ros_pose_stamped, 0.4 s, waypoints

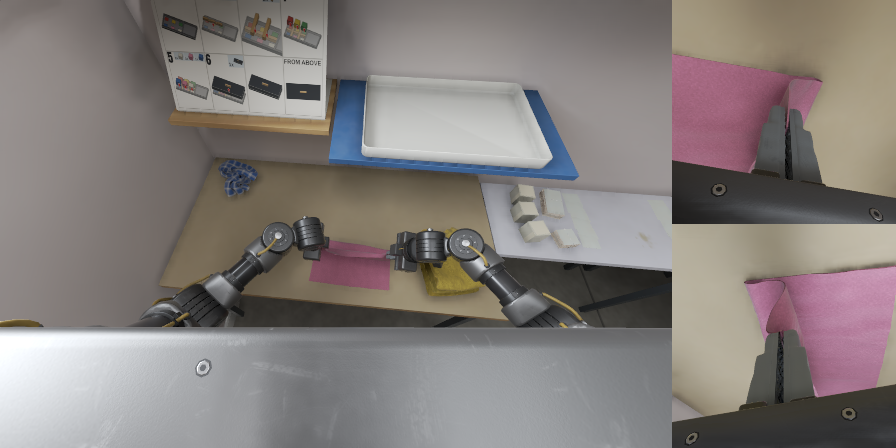R 447 -178 844, 29 29 -91, -96 14 -25, 2. L 480 63 844, 29 -3 -96, 95 -11 29, 2. Base. Head 0 60. Camera 117 0 1620, 50 0 -87, 0 -100 0
right_pose: {position: {x: 0.4470, y: -0.1778, z: 0.8437}, orientation: {x: -0.655, y: 0.726, z: 0.011, w: 0.207}}
right_gripper: {position: 0.0025}
left_pose: {position: {x: 0.4798, y: 0.0627, z: 0.8444}, orientation: {x: 0.738, y: 0.658, z: 0.101, w: 0.110}}
left_gripper: {position: 0.0019}
base: {forward: 0.0000, left: 0.0000, turn_left: 0.000}
head: {pan: 0.001, tilt: 1.048}

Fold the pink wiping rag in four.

right_pose: {position: {x: 0.4124, y: -0.1709, z: 0.8213}, orientation: {x: -0.657, y: 0.731, z: 0.037, w: 0.180}}
right_gripper: {position: 0.0051}
left_pose: {position: {x: 0.4473, y: 0.0689, z: 0.8224}, orientation: {x: 0.743, y: 0.661, z: 0.075, w: 0.077}}
left_gripper: {position: 0.0000}
base: {forward: -0.0001, left: 0.0000, turn_left: 0.000}
